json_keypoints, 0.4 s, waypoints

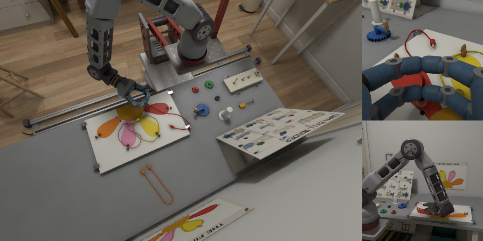R 539 -362 83, 78 55 -31, 58 -82 0, 0, tips 18 -5 131, 18 5 132, -18 6 132, -18 -7 132. Base. Camera 891 -418 790, -27 22 -94, 42 90 9
{"arm": {"points": [446.0, -428.2, 119.7, 533.4, -354.0, 83.0, 544.9, -370.3, 83.0], "thumb": [18.4, -5.5, 131.2], "index": [18.4, 5.2, 131.8], "middle": [-18.4, 5.8, 131.6], "ring": [-18.4, -7.3, 131.7]}, "base": [0.0, 0.0, 0.000]}

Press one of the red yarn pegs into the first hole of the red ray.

{"arm": {"points": [444.1, -429.8, 118.3, 531.4, -355.6, 81.5, 543.0, -371.9, 81.5], "thumb": [18.4, 0.8, 126.9], "index": [18.4, -5.4, 125.4], "middle": [-18.4, -4.4, 125.7], "ring": [-18.4, 2.9, 125.6]}}
